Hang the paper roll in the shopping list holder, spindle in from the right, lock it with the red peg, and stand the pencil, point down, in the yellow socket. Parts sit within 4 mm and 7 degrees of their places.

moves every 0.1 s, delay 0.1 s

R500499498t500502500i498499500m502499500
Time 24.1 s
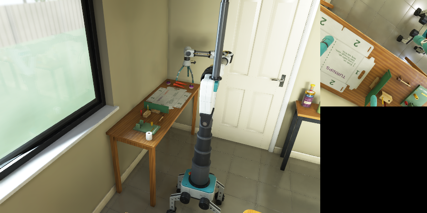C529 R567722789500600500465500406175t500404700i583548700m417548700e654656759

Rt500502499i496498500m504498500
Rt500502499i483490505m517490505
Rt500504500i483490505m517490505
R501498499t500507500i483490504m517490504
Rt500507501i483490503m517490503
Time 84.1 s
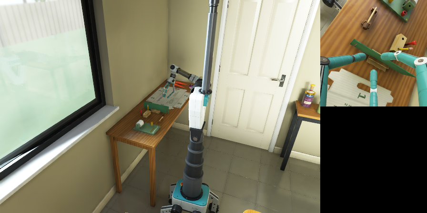C529 R516762773466585461410483541036t500475699i521512699m479512699e603711732

hold
R500501491502498499500t500499500i501501500m499501500
R498505483504495499500
R495511470506491498500i501501500m499501500
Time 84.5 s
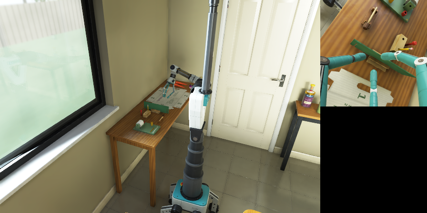C529 R516763771467586461409483539038t500475699i522513699m478513699e604712732

R493516461509489497500
R491520452511486495500
R490523447512484495500
R490524446512483495500
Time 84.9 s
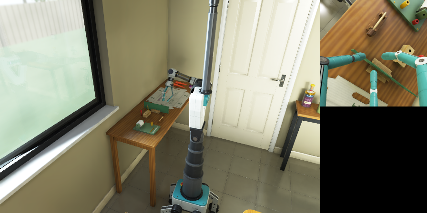C529 R514770757477592468404484523039t500474699i522513699m478513699e607716730

R490525448512484495500
R492523455511486496500
R493522461509488497500
R494523468508489497500
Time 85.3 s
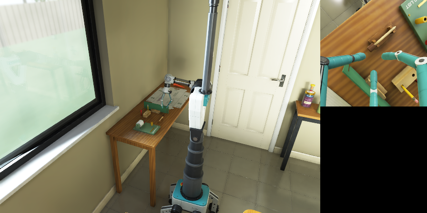C529 R511779742487597477401488504039t500474699i522513699m478513699e608718728

R495524473507490497500
R497523480506492498500
R498519487504494499500
R499511493
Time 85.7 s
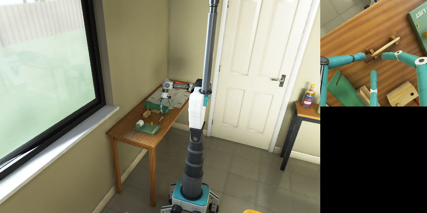C529 R510788735492598483401491492039t500474699i522513699m478513699e606720728

hold
hold
R501499499
hold
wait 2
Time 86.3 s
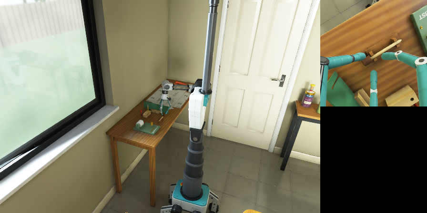C529 R510789734492598484401491491039t500474699i522513699m478513699e606721727

hold
R501499500
hold
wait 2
Rt500499500i494497501m499500500
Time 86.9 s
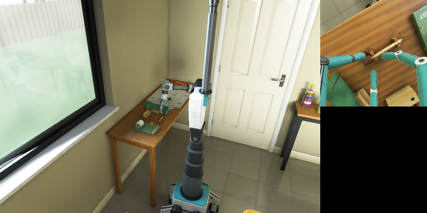C529 R510789735492598484401491491039t500474699i522513699m478513699e606721727

Ri489493497
Ri489493497
Ri489493496
Ri489494496
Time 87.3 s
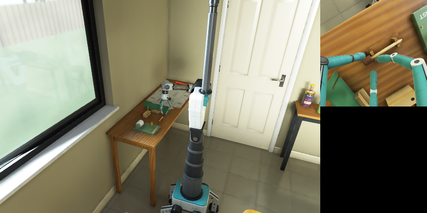C529 R510789735492598484401491491030t500473699i510506697m477513699e606721727

Ri489494495
Ri489494495
Ri490494495
Ri490494494
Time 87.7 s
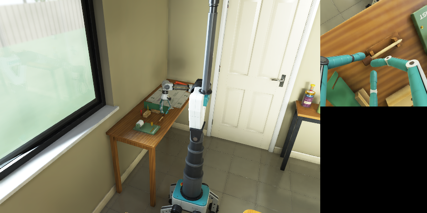C529 R510789735492598484401491491025t500473699i497498691m477513699e606721727

Ri490494494
Ri490494494
Ri490495493
Ri493496494
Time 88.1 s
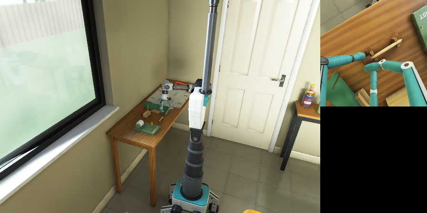C529 R510789735492598484401491491035t500473699i484491683m477513699e606721727

Ri496498495
R500502500i497498496
R501508501i497498496
R501515502500500499500i497498496
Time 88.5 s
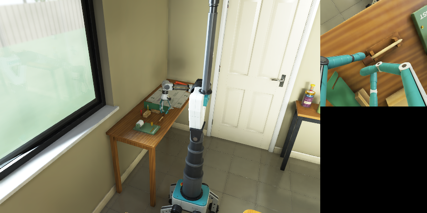C529 R510790735492598484401491491039t500473699i479488677m477513699e606721727

R501519501i498499496
R500519500i498499496
R500517499i499499496
R501512499i499499496
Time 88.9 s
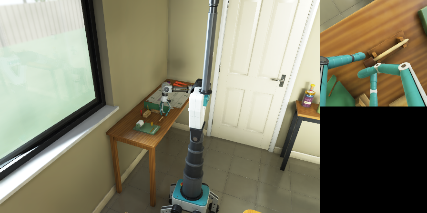C529 R510797736493598484401492491041t500473699i476486672m477513699e605724726

Ri499499497
hold
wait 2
Rt500506501m506497501
hold
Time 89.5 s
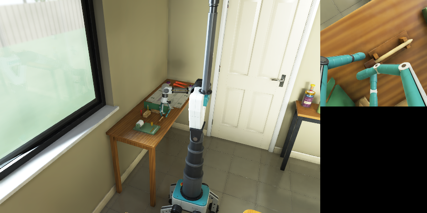C529 R510799736493598484401492491042t500473699i475485669m477513699e605725725

Rt500507500m507496500
Rt500507499m506497499
hold
R500499499t500503500
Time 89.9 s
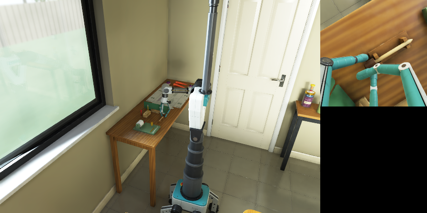C529 R510799735493598484401492491030t500483700i475485669m485509700e605725725

Rt500503500m502497500
Rt500503500m503496500
Rt500504499m504494499
Rt500504499m505493498
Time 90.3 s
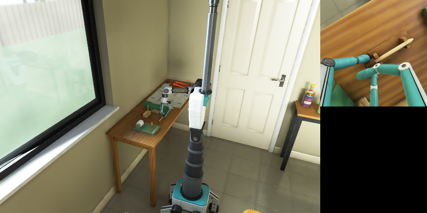C529 R510799736493598484401492491028t500484700i475485669m486509700e605725725

Rt500505498m505492497
hold
hold
R500491499
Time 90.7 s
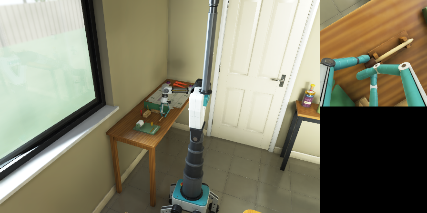C529 R510799736493598484401492491027t500484700i475485669m486508700e605725725

R499484498
R491478497501500502500
R482478494502500503500
R469482491502500504500
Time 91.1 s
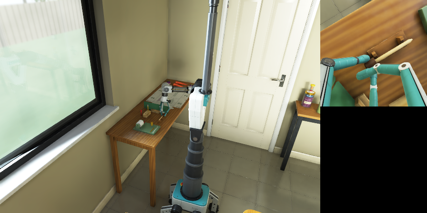C529 R508794735492598484401490491028t500484700i475485669m486508700e604724726

R460487488503500505500
R451492487503500506500
R447496485503500507500
R448498486503500507500
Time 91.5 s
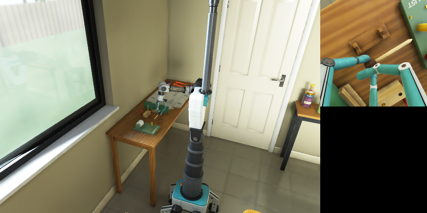C529 R494791732486598487402485491028t500484700i475485669m486508700e593729725

R452500487503500506500
R458501489503500505500
R464502490502500505500
R473503492502500504500
